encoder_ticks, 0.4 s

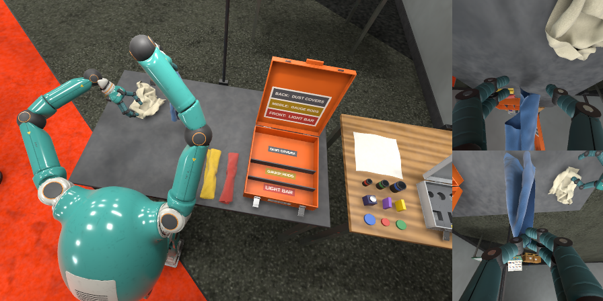R joints 163 48 -69 58 88 -110 -46, 580 -107 471, 56 0 -83, 0 100 0, 0, tips 0 -4 145, 12 5 147, -12 5 148. L joints 126 71 -80 82 -47 71 37, 593 115 153, 0 -62 -79, 100 1 0, 59, tips 0 39 145, 12 -38 147, -12 -37 146. Torso joints 319. Base. Camera -64 -411 1124, 46 4 -89, 17 -98 5
3900,2592,1266,2704,3046,797,1527,0,0,-4,145,12,5,147,-12,5,148,3483,2858,1141,2986,1512,2860,2470,59,0,39,145,12,-38,147,-12,-37,146,319,0,0,2048

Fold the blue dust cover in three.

3901,2592,1266,2705,3046,797,1526,0,0,9,139,12,-5,142,-12,-9,142,3483,2858,1141,2986,1512,2860,2470,60,0,39,145,12,-37,147,-12,-38,146,319,0,0,2048
